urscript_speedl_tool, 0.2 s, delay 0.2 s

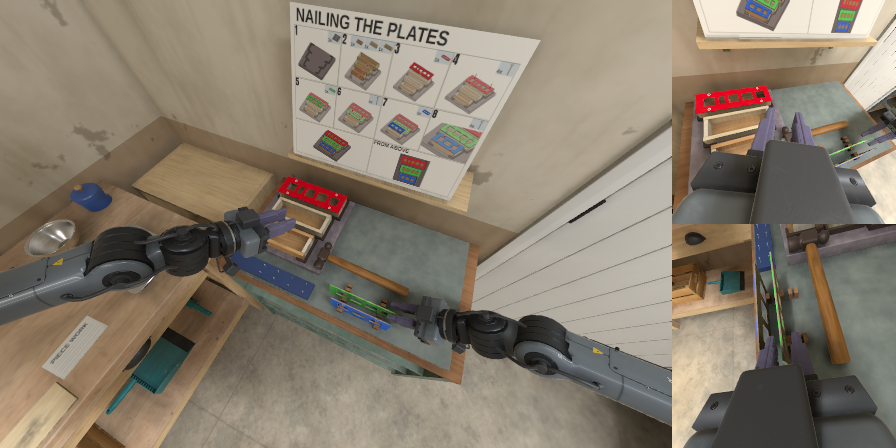R 155 632 123, -70 64 31, 41 1 91, 22. L -118 452 296, 68 43 59, 65 0 -76, 26. Base. Head 8 58. Camera 728, 0 85 53, 100 0 0

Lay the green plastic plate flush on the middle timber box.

speedl(in_tool([0.000, 0.000, 0.000, 0.00, 0.00, 0.00]), a=5) # right
rq_move(254) # right
speedl(in_tool([0.000, 0.000, 0.000, 0.00, 0.00, 0.00]), a=5) # left
rq_move(183) # left
set_base([0.000, 0.000, 0.00])
set_head([0.00, 0.00])
